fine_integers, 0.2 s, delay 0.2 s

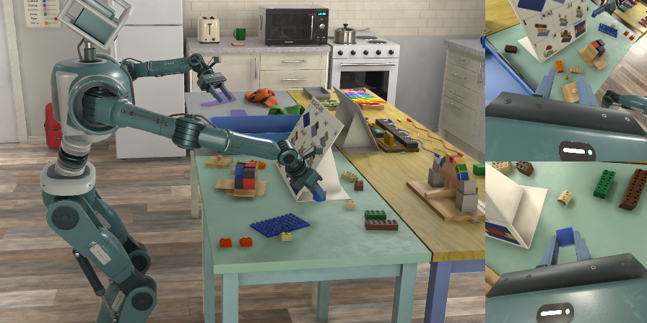R 708 -347 79, 61 24 -76, 36 -93 -1, 29. L 529 287 250, 42 -71 -56, -86 -51 0, 42. Base. Camera 82 -2049 797, 21 92 -32, 98 -22 1
70824,-34705,7915,-27737,-5097,-10302,2857,52910,28732,24980,21106,-12054,11125,4236,0,0,0

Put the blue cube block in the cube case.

70057,-34023,15984,-27846,-4946,-10302,2274,52906,28731,24973,21110,-12055,11123,4236,21,-11,-1
